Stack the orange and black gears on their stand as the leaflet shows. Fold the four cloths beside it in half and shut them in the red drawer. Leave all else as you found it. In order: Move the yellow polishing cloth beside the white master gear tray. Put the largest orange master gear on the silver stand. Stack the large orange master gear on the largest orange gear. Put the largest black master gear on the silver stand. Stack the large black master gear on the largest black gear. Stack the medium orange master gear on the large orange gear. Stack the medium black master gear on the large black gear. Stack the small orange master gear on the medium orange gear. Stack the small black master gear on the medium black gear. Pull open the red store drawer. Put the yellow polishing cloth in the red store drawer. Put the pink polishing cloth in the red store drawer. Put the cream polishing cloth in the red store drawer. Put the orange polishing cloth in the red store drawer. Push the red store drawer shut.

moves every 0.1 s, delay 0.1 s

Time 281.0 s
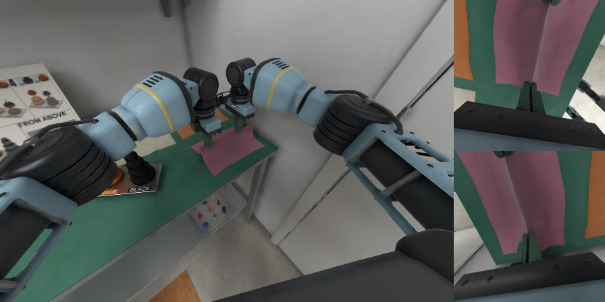C546 R511595371500600500440500580002e560545312 L483593349500600499560499420002e439546286 E489546

R498479499 L498479498
R498479498 L498479498
R497479498 L497479499
R497479498 L497479499
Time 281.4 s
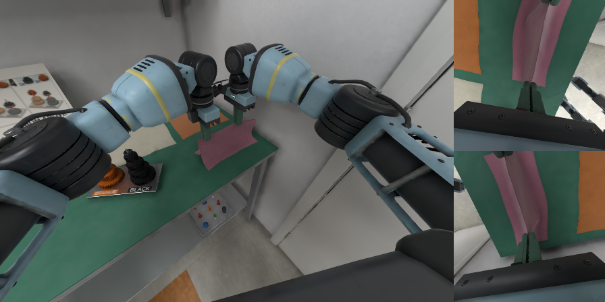C546 R510585371501600500440501580002e559540312 L483584349500600499560499420002e439542286 E489546

R497480497 L496480498e497487499
R497480497 L496479497e494486498
R496480496e496485499 L495480496
R495481495e497486498 L495481496
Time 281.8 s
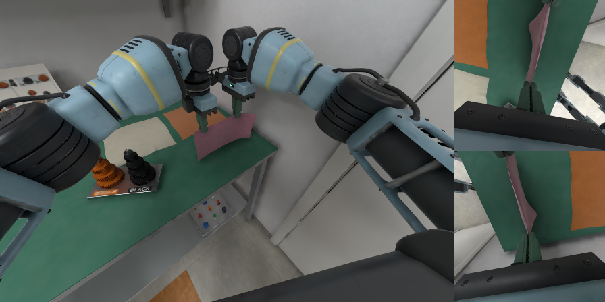C546 R508577369501600500440501580002e557536311 L481575348500600500560500420002e437536286 E489546

R495481496e496490498 L496481496
R496486496e497493498 L496486496
R497490497e497494499 L497489497
R498494498 L498494498
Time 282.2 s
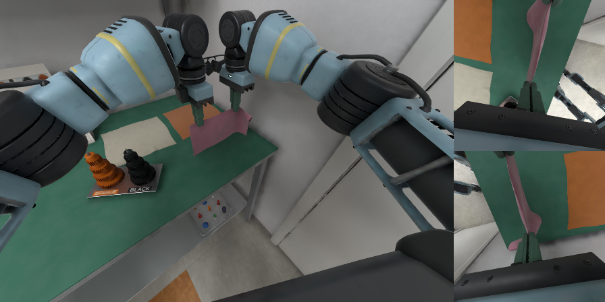C546 R506569368501600500440500580002e556531311 L479568346500600499560500420002e435532285 E489546

R499496499
hold
L500500500
hold
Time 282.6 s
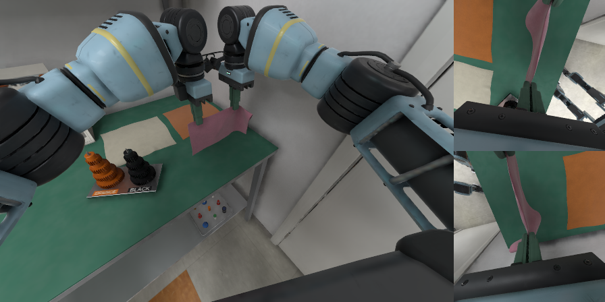C546 R506568367501600500440501580002e555530311 L479566346500600499560499420002e435532285 E489546

hold
hold
hold
hold
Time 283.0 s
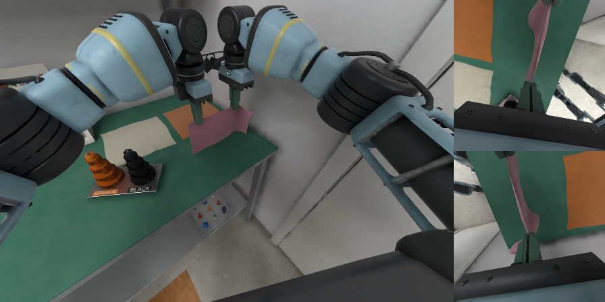C546 R506568367501600500440501580002e555530311 L479566346500600499560499420002e435532285 E489546

hold
hold
hold
hold
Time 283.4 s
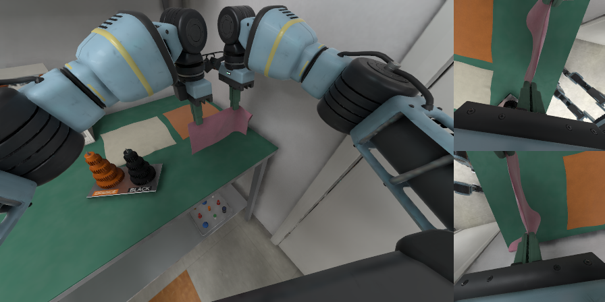C546 R506568367501600500440501580002e555530311 L479566346500600499560499420002e435532285 E489546

hold
hold
hold
hold
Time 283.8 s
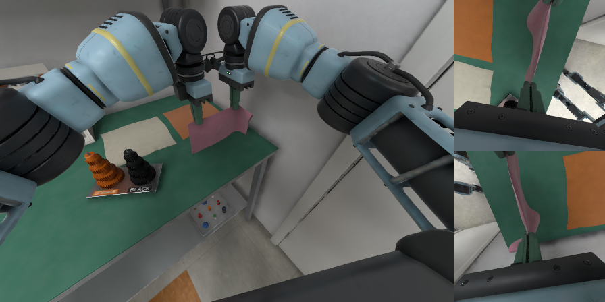C546 R506568367501600500440501580002e555530311 L479566346500600499560499420002e435532285 E489546

hold
B496502500
B486508501
B474515501
